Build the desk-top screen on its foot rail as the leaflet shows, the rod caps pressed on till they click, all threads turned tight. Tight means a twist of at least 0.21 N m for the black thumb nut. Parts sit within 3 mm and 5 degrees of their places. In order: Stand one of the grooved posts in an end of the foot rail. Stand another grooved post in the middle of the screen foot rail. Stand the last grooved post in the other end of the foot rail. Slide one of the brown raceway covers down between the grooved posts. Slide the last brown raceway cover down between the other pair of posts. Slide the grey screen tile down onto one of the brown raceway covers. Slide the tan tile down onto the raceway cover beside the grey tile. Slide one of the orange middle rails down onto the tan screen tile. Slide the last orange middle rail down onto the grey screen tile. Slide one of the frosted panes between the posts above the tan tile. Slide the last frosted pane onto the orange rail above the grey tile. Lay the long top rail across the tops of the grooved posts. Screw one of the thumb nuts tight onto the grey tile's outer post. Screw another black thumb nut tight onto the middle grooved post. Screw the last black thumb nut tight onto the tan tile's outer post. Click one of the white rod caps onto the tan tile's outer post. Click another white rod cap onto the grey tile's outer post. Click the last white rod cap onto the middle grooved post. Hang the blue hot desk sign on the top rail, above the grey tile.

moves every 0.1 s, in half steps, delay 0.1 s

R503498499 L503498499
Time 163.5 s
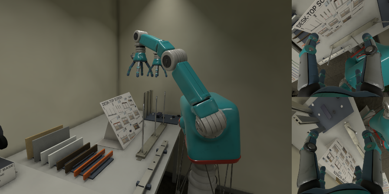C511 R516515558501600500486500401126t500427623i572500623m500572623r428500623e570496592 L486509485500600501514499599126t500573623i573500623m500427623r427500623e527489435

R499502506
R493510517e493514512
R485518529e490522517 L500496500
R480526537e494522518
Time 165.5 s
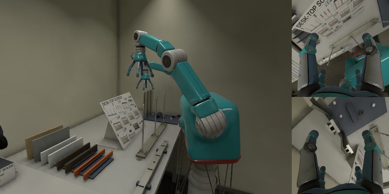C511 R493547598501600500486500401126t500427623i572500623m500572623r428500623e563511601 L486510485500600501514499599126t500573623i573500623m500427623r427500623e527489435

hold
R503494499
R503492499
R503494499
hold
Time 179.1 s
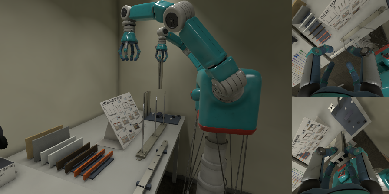C511 R525487561499600500594500465023t500482623i517500622m500518622r484500622e585461590 L473488458500600500524500597050t500531623i532500623m500468623r468500623e525450410

R566488420501500498500i494497498r506497498e524480491
R563490433i494497498r506497498e524482491
R551494449i494497498r506497498e519488495
R533498468i494497497r506497497
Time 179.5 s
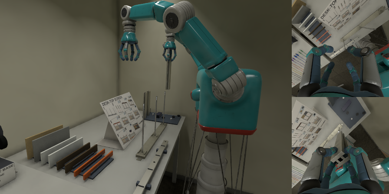C511 R538485545500600501594500465023t500482623i516500622m500518622r484500622e590457588 L473488458500600500524500597050t500531623i532500623m500468623r468500623e525450410

R511504486i494497497r506497497
R497508498i494497497r506497497
R490506506i494497498m500488495r506497498
R491502507t500513494i494497498r506497498
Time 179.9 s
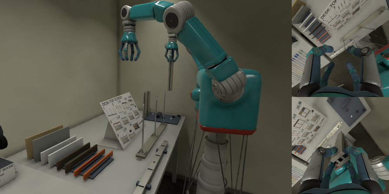C511 R540487543500600500594500465023t500482623i516500622m500518622r484500622e591457588 L473488458500600500524500597050t500531623i532500623m500468623r468500623e525450410

Ri495496498r506496498
R500496500i494496497r506496497
Ri494496497r506496497
Ri495496497r506496497
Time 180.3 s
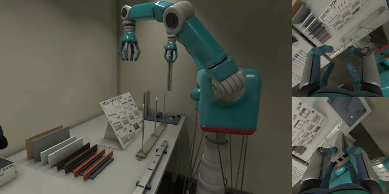C511 R538488543500600500594500465023t500482623i516500622m500519623r484500622e590457588 L473488458500600500524500597050t500531623i532500623m500468623r468500623e525450410

Ri495496498r505496498
Ri495496498r505496498
Ri495496498r505496498
Ri494496498r505496498
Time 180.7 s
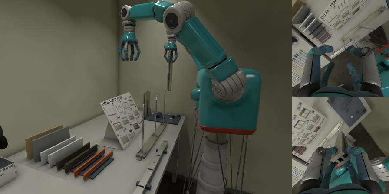C511 R538488543500600500594500465023t500482623i517500622m500519623r484500622e590457588 L473488458500600500524500597050t500531623i532500623m500468623r468500623e525450410

Ri494496498r505496498
Ri494496498r505496498
Ri495496497r505496497
Ri495496497r505496497
R500496500i495496498r505496498
R492498505i495497498r505496498
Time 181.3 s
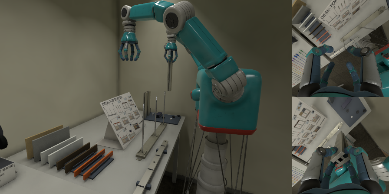C511 R538488543500600500594500465023t500482623i517500622m500518623r484500622e590457588 L473488458500600500524500597050t500531623i532500623m500468623r468500623e525450410

R484502511i495497498r505496498
R480502514i494497498m500488494r505496498
R480502514i494497498r505496498
R485500510i495497498r505496498
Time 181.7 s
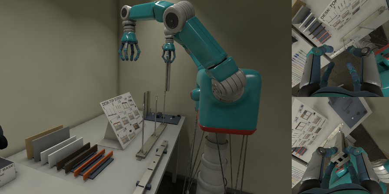C511 R534489546500600500594500465023t500482623i516500622m500518623r484500622e588458588 L473488458500600500524500597050t500531623i532500623m500468623r468500623e525450410

R490498506i495497498r505496498
R494498503i495496498r505496498
R496498502i495496498r505496498
R499498502i495496498r505496498
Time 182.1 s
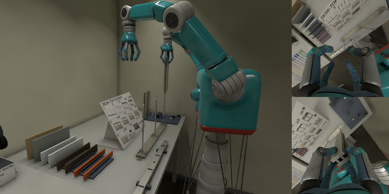C511 R532489547500600500594500465023t500482623i516500622m500518623r484500622e587459588 L473488458500600500524500597050t500531623i532500623m500468623r468500623e525450410

Ri495496498r505496498
Ri495496498r505496498
Ri495496498r505496498
Ri495496498r505496498
R502494501i495496498r505496498
R502494504i495496498r505496498
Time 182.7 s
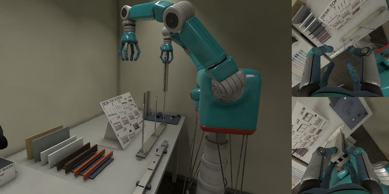C511 R532490548500600500594500465023t500482623i516500622m500518623r484500622e587459588 L473488458500600500524500597050t500531623i532500623m500468623r468500623e525450410

Ri495496498r505496498
Ri495496498r505496498
Ri495496498r505496498
Ri495496498r505496498
Ri495496498r505496498
R503500499i495496498r505496498
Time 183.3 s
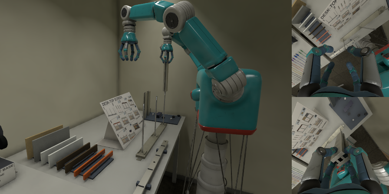C511 R532489548500600500594500465023t500482623i516500622m500518623r484500622e587459588 L473488458500600500524500597050t500531623i532500623m500468623r468500623e525450410

R503502499i495496498r505496498
R503504499i495496498r505496498
R501506498i495496498r505496498
R501508498i495496498r505496498
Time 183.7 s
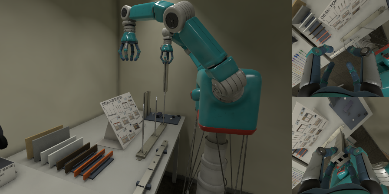C511 R532491548500600500594500465023t500482623i516500622m500518623r484500622e587459589 L473488458500600500524500597050t500531623i532500623m500468623r468500623e525450410

R503506499i495496498r505496498
R503502499i495496498r505496498
Ri495496498r505496498
Ri495496498r505496498
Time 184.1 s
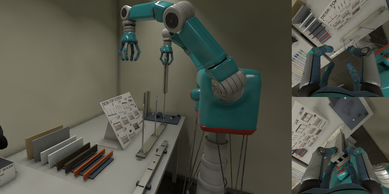C511 R532493548500600500594500465023t500482623i516500622m500518623r484500622e587460589 L473488458500600500524500597050t500531623i532500623m500468623r468500623e525450410

Ri495496498r505496498
R503498499i495496498r505496498
R503514499i495496498r505496498
R504534500i495496498r505496498
R503556502i495496498r505496498
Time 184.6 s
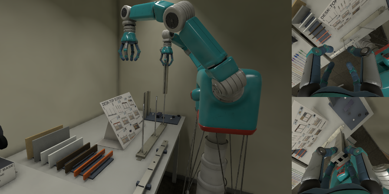C511 R532495548500600500594500465023t500482623i516500622m500518623r484500622e587460590 L473488458500600500524500597050t500531623i532500623m500468623r468500623e525450410

R504570500i495496498r505496498e509518517
R504582500i495496498r505496498e506520517
R503586499i495496498r505496498e499524518
R500590500i495496498r505496498e494524515
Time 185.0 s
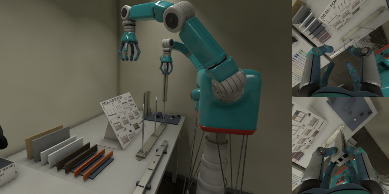C511 R533513548500600500594500465023t500482623i516500622m500518623r484500622e588465593 L473488458500600500524500597050t500531623i532500623m500468623r468500623e525450410

R500590500i495496498r505496498
R503588499i495496498r505496498
R503588499i495496498r505496498
R500590500i494496498r505496498
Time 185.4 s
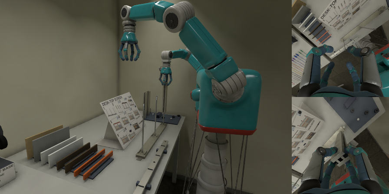C511 R533533548500600500594500465023t500482623i517500622m500518623r484500622e586470596 L473488458500600500524500597050t500531623i532500623m500468623r468500623e525450410

R500586500i494496498r505496498e478522506
R500570500i494496498r505496498e480518502
R500554500i495496498m500487494r505496498e483514501
R500538500i495496497r505496498
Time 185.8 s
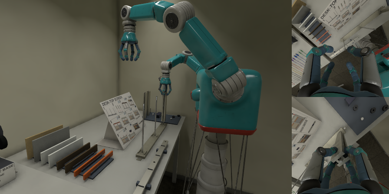C511 R533552548501600500594499465023t500482623i516500623m500519623r484500622e581476598 L473488458500600500524500597050t500531623i532500623m500468623r468500623e525450410

R500526500i495496497r505496498
R500512500i495496498r505496498
Ri495496498r505496498
Ri495496498r505496498
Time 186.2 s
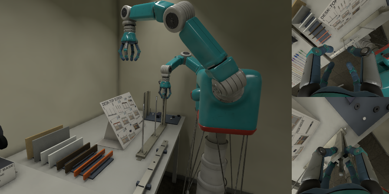C511 R533557548500600500594500465023t500482623i517500622m500518623r484500622e579478598 L473488458500600500524500597050t500531623i532500623m500468623r468500623e525450410

Ri494496498r505496498
Ri494496498r505496498
R500498500i495496498r505496498
R500502500i495496498r505496498
R500506500i495496498r505496498
R500506500i495496498r505496498
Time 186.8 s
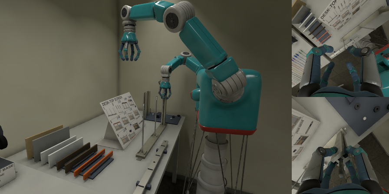C511 R533558548500600500594500465023t500482623i516500622m500518622r484500622e578478598 L473488458500600500524500597050t500531623i532500623m500468623r468500623e525450410

R500496500i495496498r505496498
Ri495496498r504496498
Ri495496498r505496498
Ri495496498r505496498
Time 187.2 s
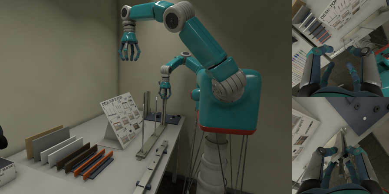C511 R533558548500600500594500465023t500482623i516500622m500518622r484500622e578478598 L473488458500600500524500597050t500531623i532500623m500468623r468500623e525450410

Ri495496498r505496498
Ri495496498r505496498
R500498500t500508497i497498499m500492497r503498499
Rt500501500i499500500m500499500r501500500
Rt500499500i501500500m500501500r499500500
Rt500498500i503500500m500502500r497500500
Rt500497500i504500500m500503500r496500500
Rt500493499i508500500m500506499r492500500
Rt500491499i513500501m500509500r486500501
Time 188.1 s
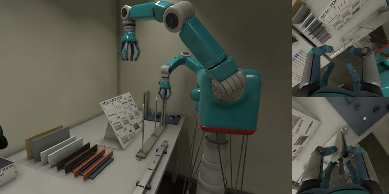C511 R533558548500600500594500465029t500479624i517500622m500521623r483500621e578478598 L473488458500600500524500597050t500531623i532500623m500468623r468500623e525450410

Rt500493499i515500501m500506500r484500502
Rt500497500i517500502r483500503
Ri516500502r495500501
Ri505500501r501500500
